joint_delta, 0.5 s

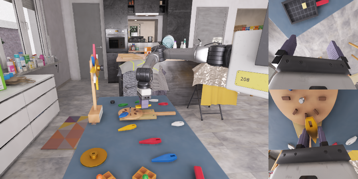R joints 93 79 -109 120 -98 75 58, 397 -412 818, 0 0 -100, -29 -96 0, 28. L joints 87 54 -63 110 -79 95 -10, 488 235 1048, 10 -30 -95, -93 -37 1, 94. Torso joints 224. Base. Camera 857 248 1159, -49 -82 -30, -85 52 -1

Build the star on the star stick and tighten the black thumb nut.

R513464473482502484629472 L501500500500501500500500 B500500500
